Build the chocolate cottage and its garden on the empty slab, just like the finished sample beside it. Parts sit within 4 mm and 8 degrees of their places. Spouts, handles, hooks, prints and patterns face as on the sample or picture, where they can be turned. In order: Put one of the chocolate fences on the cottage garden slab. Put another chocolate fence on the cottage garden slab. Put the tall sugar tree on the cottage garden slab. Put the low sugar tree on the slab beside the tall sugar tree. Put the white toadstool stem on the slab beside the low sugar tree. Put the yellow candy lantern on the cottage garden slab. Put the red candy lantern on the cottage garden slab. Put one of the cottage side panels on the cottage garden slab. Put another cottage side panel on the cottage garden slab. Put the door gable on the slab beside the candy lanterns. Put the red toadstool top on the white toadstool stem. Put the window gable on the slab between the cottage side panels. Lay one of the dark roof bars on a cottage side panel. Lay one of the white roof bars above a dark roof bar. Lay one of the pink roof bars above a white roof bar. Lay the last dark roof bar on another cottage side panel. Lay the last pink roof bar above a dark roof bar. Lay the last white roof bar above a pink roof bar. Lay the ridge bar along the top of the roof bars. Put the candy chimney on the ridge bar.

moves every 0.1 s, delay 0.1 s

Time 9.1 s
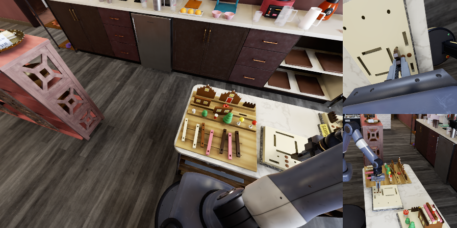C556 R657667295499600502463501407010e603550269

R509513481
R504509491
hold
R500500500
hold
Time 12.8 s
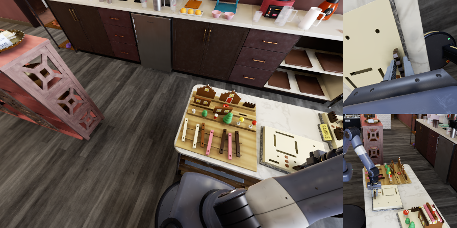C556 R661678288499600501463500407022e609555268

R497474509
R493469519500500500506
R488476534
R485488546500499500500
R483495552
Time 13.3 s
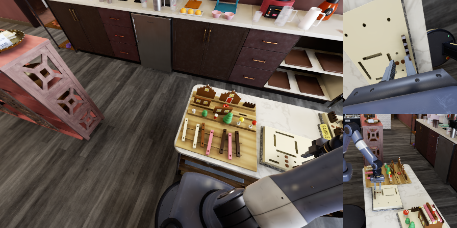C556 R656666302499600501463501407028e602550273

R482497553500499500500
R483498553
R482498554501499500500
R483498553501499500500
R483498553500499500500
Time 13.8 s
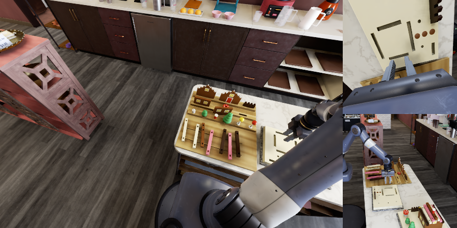C556 R647665331499600501465500406028e597554288

R483498554500499500500
R483498552501498500500
R482498553
R482499552
R483499552500499500500
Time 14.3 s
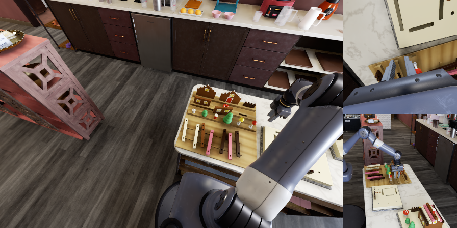C556 R637664361499600501467500406028e592563303

R483500553
R483502552
R485505547501499499500
R489507535
R493508522
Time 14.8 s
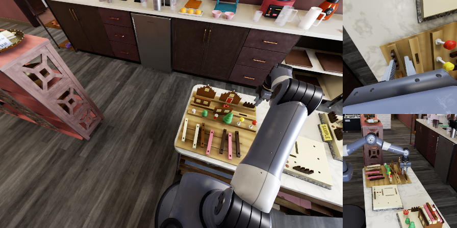C556 R629666386500600500468500405028e589580316

R496506511
R499504503
hold
hold
hold
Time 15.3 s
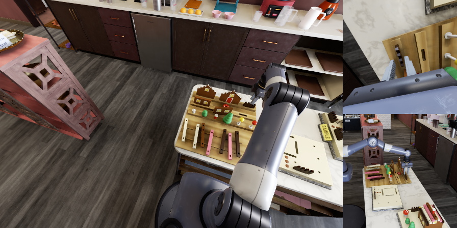C556 R628668389500600501468501405028e589584319

hold
hold
R500499498
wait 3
R501506499
R501515499
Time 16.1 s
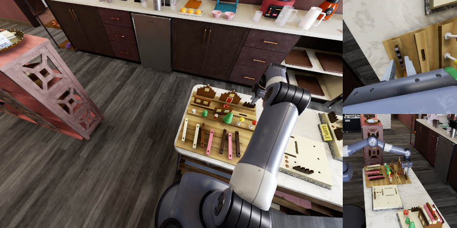C556 R628669389500600501469501405028e589584319

R500524499
R499527499500500500480
R499519499
R500506499
R500500499
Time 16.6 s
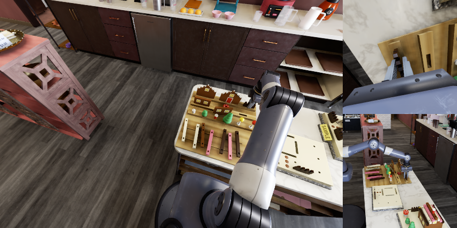C556 R628679389500600501468500405010e590590320

hold
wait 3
R500490499
R500478498
R500467492
R501461484
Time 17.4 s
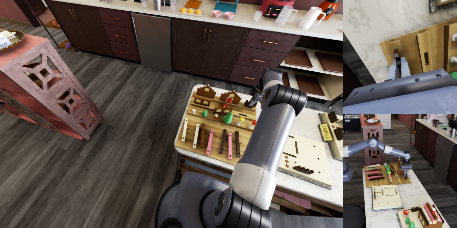C556 R628671388500600501469501405010e589584318

R502464469
R502474455500501501500
R502483446
R503490443499502500500
R503495444
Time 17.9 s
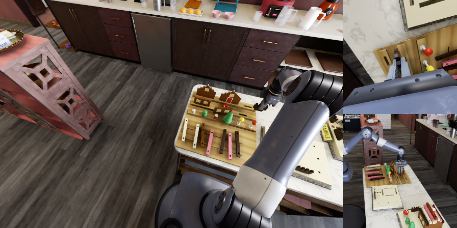C556 R630659365500600501467501406010e588560303

R503497443500501500500
R502498443500501500500
R502498442
R502499442499501500500
R503499443
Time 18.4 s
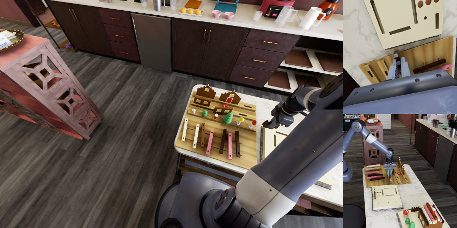C556 R631658334500600501465501406010e586546286

R503501443499501500500
R502504444500502500500
R502511446
R502518452
R502524465
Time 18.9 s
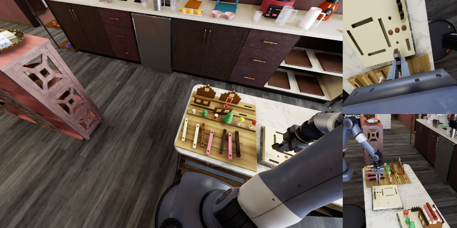C556 R633663305500600501463501407010e588541273

R501525478
R500519490
R499510497
R499504499
hold
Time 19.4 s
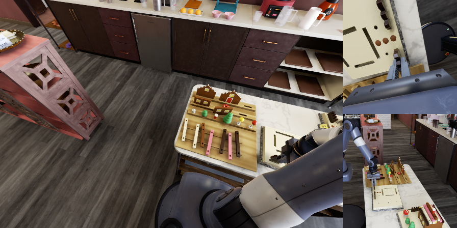C556 R633672299500600501463501407010e593544273

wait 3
R500499501
hold
hold
R499500500
hold
hold
R500502499
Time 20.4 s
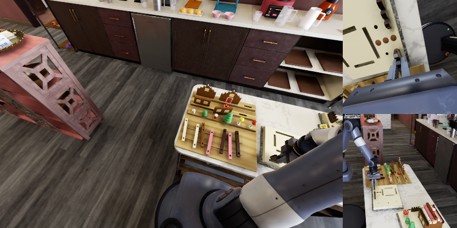C556 R633672299500600501463501407010e593544274

R500505500
R500507500
R499507500
R499508499
R499509499
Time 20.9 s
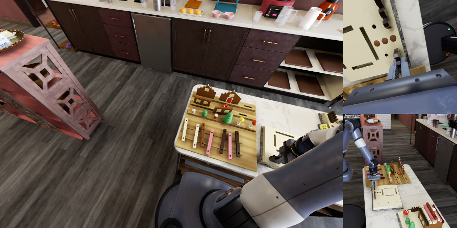C556 R633676299500600501463501407010e595546275

R500508499
R500506500
R500503500
hold
hold
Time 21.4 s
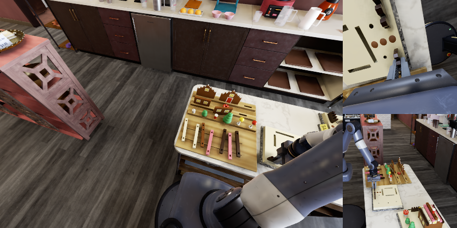C556 R633679300500600501463501407010e597548276

R499500499500500500512
hold
hold
hold
R500499500
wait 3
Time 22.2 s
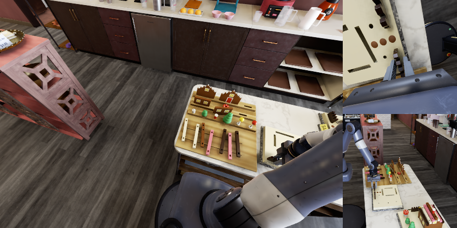C556 R633679299500600501463501407022e597548276

R500492500
R499483501
R494473506500501500500
R488468514500503500540
R479472527500506500540
R471480538500510500538
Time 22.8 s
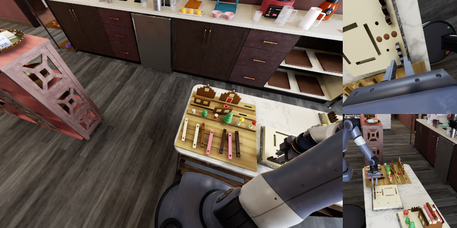C556 R630667304500600501460501408031e587541275

R467487543500511500500
R467490543500511500500
R467490544500512501500
R467490544500512501500
R467491544500512500500
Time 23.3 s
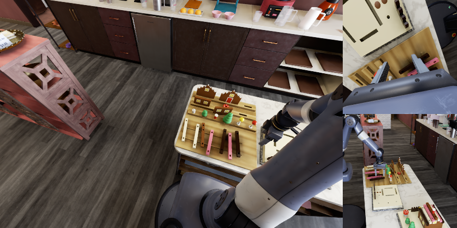C556 R612660328500600500441500419065e576540283

R467492543501512500500
R466492544501512501500
R467493543501511501500
R469496541501510500500
R473500535500508500500
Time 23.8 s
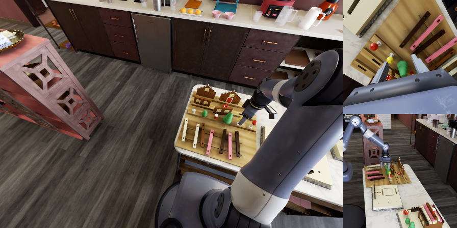C556 R594656352500600500425500433065e567543294

R480504526500505500500
R489506515
R496505505
R499502501
hold
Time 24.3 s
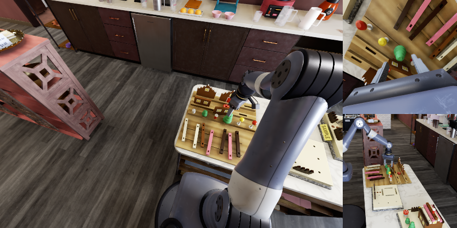C556 R586658362500600500421500438065e565546299

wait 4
R501499498
hold
hold
hold
R500507498
R500517498
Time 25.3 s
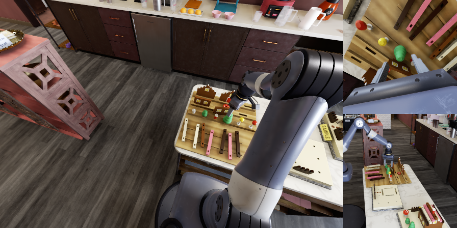C556 R586658362500600500421500438065e565547300

R500531499
R500540499
R500540499
R500533499501499500481
R500519499
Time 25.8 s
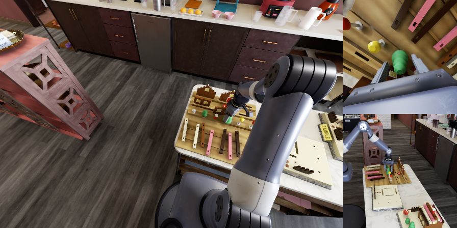C556 R586677361500600500422500438064e569556309

R500507499
R500500499
hold
hold
R500490499
R500479499
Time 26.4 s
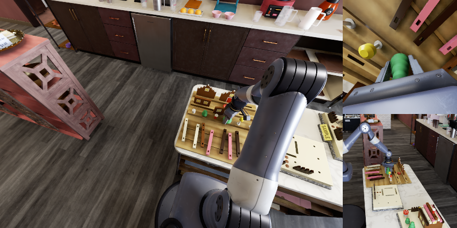C556 R586679361500600501422500438049e569556309

R503466498
R507457497
R518455493
R531459488
R542472483
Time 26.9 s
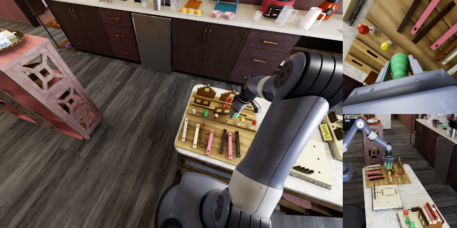C556 R594658359500600501422500437049e569546297

R548484481
R552495480
R551502480
R553505479
R552505479
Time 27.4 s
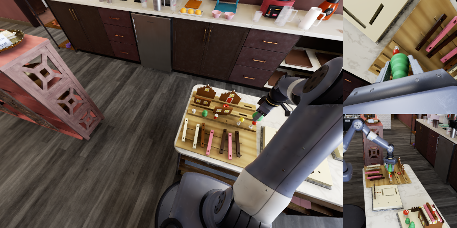C556 R621655348499600501422500437049e581547292

R551506480
R551507480
R552506480
R553506479
R552506479
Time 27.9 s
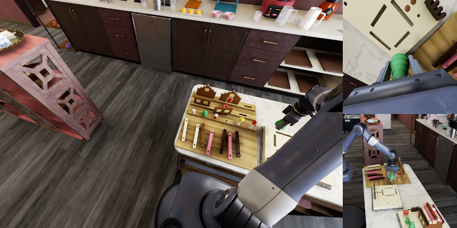C556 R650659337500600501422500437049e597555289

R551506480
R551506480
R552507479
R551508480
R550510481
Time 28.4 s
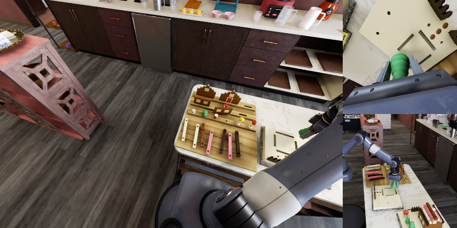C556 R678663327500600501422500437049e613570286

R547514482
R539516484
R527516489
R514513494
R505508498
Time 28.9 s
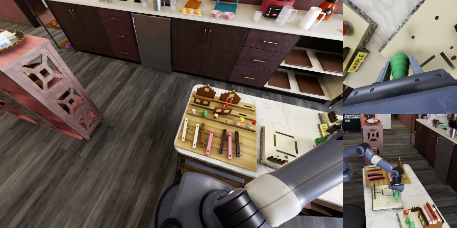C556 R696672320500600501422500437049e624588283

hold
hold
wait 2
R498499500
R497499500
hold
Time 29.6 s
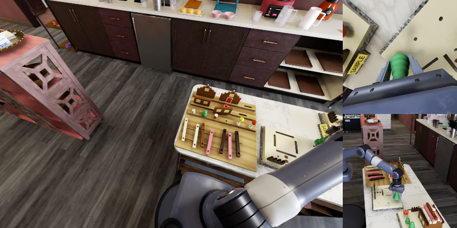C556 R697673320500600501422501437049e624589283

R499498500
hold
hold
R499501499
R500504499
R500506499
